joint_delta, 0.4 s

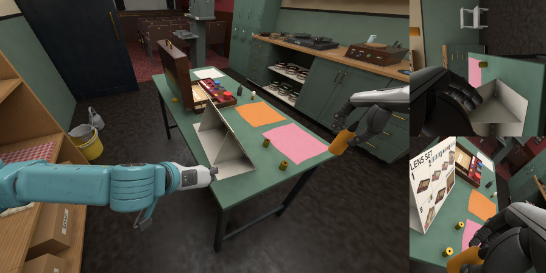R joints 98 90 -66 133 -96 83 -137, 374 -361 353, 0 0 -100, 100 0 0, 24, tips 15 27 124, 21 65 125, 4 66 126. L joints 76 33 -89 134 27 -63 5, 400 -5 202, 67 0 -74, 0 100 0, 56, tips 15 -11 125, 21 -82 125, 4 -82 125. Torso joints 372. Base. Head -5 42. Camera 129 -10 595, 74 -6 -67, -9 -100 0

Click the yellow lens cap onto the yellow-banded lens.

R500496500499499502502485t501507499i500497499m501496499 L500503500499501503499501t500500499i500500500m500500500 B513555436 E501500
